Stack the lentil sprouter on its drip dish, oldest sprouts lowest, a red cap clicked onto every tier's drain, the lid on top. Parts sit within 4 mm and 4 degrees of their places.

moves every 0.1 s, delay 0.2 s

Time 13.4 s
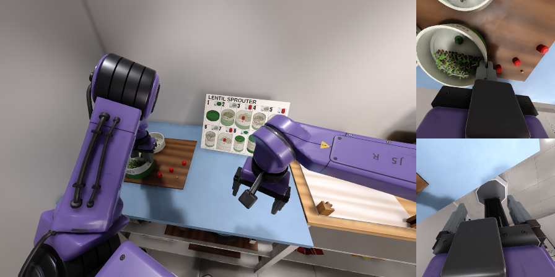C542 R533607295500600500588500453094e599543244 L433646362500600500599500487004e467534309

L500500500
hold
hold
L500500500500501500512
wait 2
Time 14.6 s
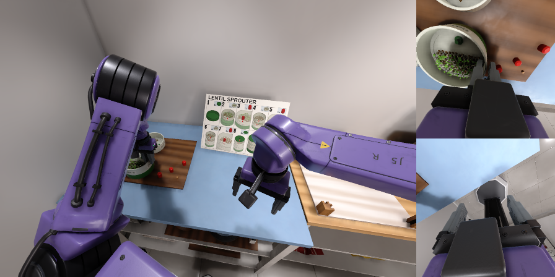C542 R533607295500600500588500453094e599543245 L433646362500600500599500486016e467534309

L510469490500504500512e512484478
L521482482499508500500e516486477
L530500475499512500500e516490480
L528523476499511500500e512499492
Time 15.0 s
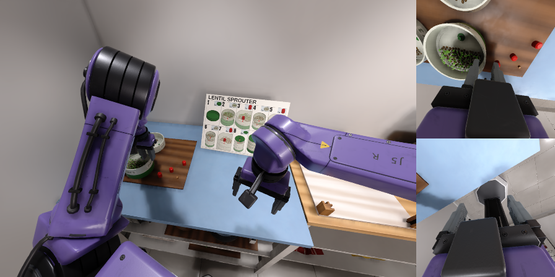C542 R533607295500600500588500453094e599543245 L435637360500600501599500484031e471529303

L520537482499509500500e506508506
L510540490
L505534496500502500503
L501520499
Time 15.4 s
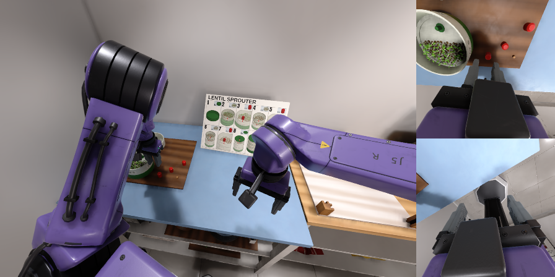C542 R533607295500600500588500453094e599543245 L443644353500600500596500472031e473530303

hold
L500502499500500500500
hold
hold
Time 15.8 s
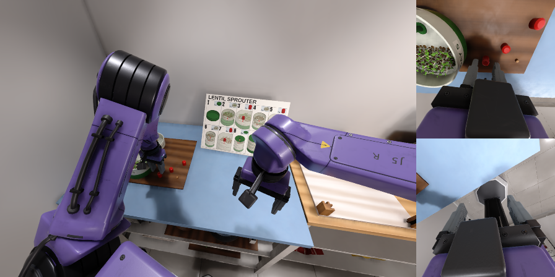C542 R533607295500600500588500453094e599543244 L444651352500600500596500471034e473532305

hold
hold
L500499500
hold
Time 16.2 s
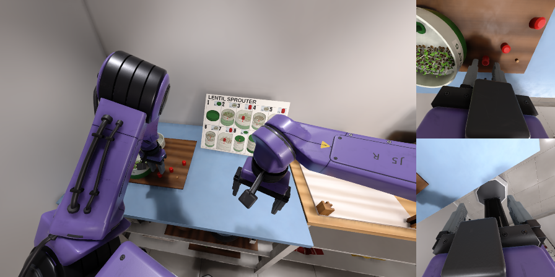C542 R533607295500600500588500453094e599543244 L444651352500600500596500471034e473532305

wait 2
L500508499
L500515499
L500520498
L500518500
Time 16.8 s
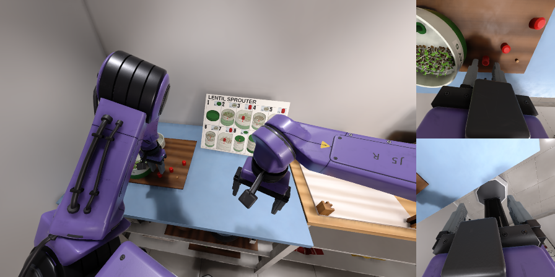C542 R533607295500600500588500453094e599543245 L444651352500600500596500471034e473532305

L500512499
L500505500
hold
hold
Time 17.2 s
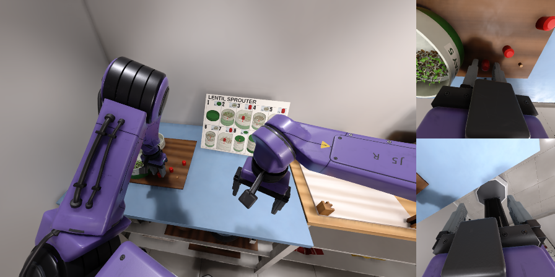C542 R533607295500600500588500453094e599543244 L444658352500600500596500471034e471535309

L500500500500500500466
hold
hold
hold
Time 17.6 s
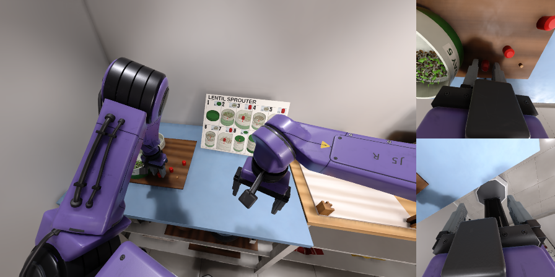C542 R533607295500600500588500453094e599543245 L444658352500600500596500471018e471535309

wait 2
L500487500
L499473500
L497455503e508480475
L492445506e507479473
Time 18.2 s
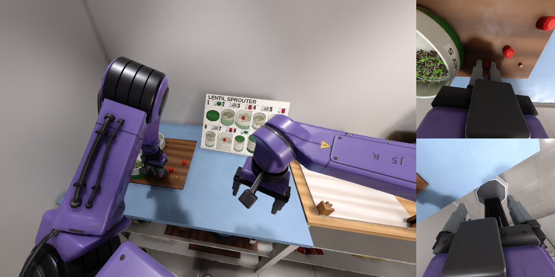C542 R533607295500600500588500453094e599543244 L444656352500600500596500471018e471535308

L484444514e501483480
L474451522e491490493
L463469532e480501511
L455487539e472511525
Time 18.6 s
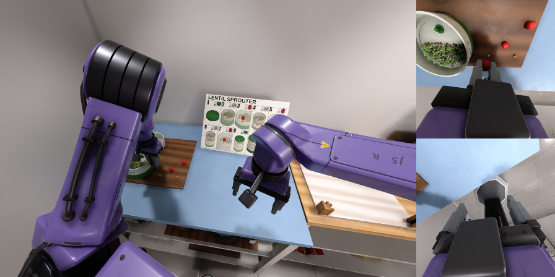C542 R533607295500600500588500453094e599543245 L441639355500600500596500471018e473528301

L452503541e467520534
L454512540e467525535
L464517531
L475518521
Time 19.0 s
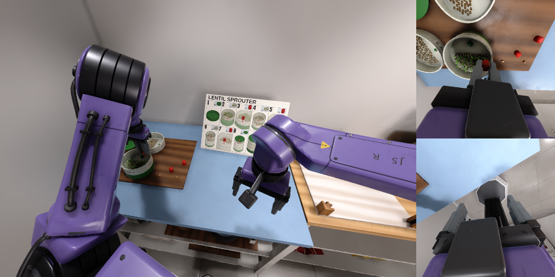C542 R533607295500600500588500453094e599543244 L427634367500600499596499471018e465531306

L487514510
hold
hold
hold
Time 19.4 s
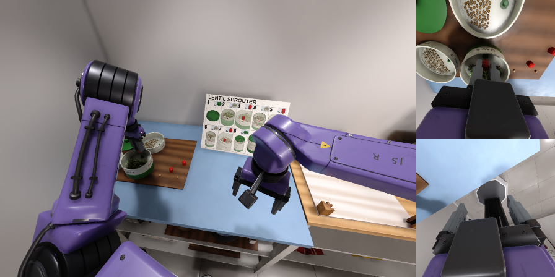C542 R533607295500600500588500453094e599543244 L419640374500600500596500471018e457538315

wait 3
L500505500
L500510499
L500515499
L501515499
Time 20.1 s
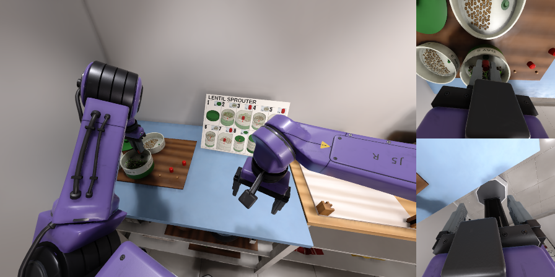C542 R533607295500600500588500453094e599543245 L418641374500600500596500471018e456539316

L501514500
L501512500
L500511500
L500511500
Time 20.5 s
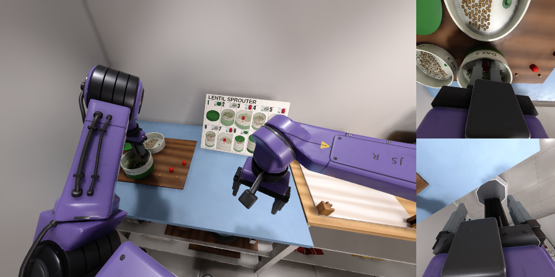C542 R533607295500600500588500453094e599543245 L419646374500600500596500471018e456541317

L500511500
L500510500
L500509500
hold
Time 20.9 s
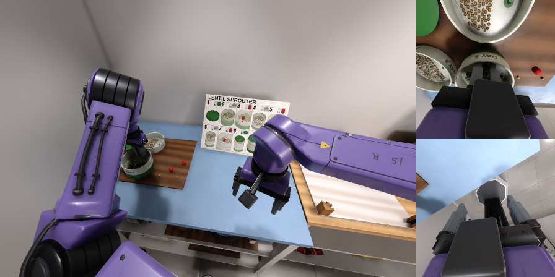C542 R533607295500600500588500453094e599543245 L418648374500600500596500471018e455542318

hold
hold
hold
hold
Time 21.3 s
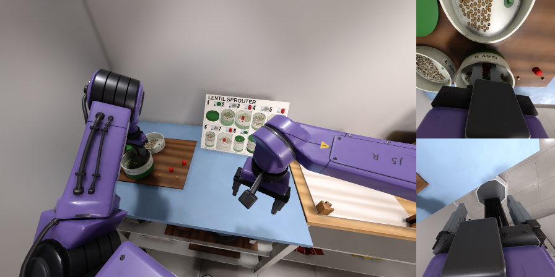C542 R533607295500600500588500453094e599543245 L418649374500600500596501471018e455543319

L500501500
L500497500
L500496500
hold
